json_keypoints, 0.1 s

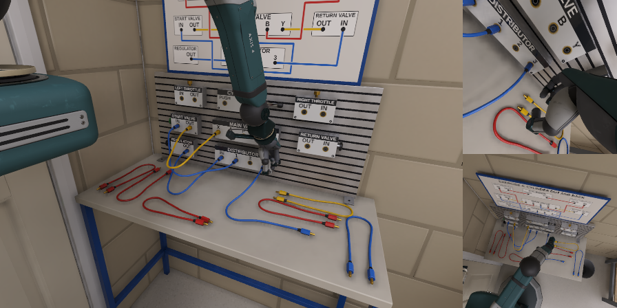R 619 -183 103, -8 -19 -98, 100 -4 -7, 14, tips 17 26 106, 17 68 107, 6 43 74. Camera -61 -391 466, 82 42 -39, 47 -88 2
{"arm": {"points": [628.7, -159.9, 220.1, 602.2, -182.3, 104.0, 636.5, -183.7, 101.5], "thumb": [17.4, 26.0, 106.1], "index": [17.5, 67.6, 107.4], "middle": [6.0, 43.3, 74.2]}}

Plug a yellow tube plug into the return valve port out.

{"arm": {"points": [626.3, -176.3, 221.5, 603.2, -186.9, 102.9, 637.5, -193.0, 101.9], "thumb": [17.3, 25.8, 106.1], "index": [17.5, 68.4, 107.3], "middle": [5.8, 43.1, 74.1]}}
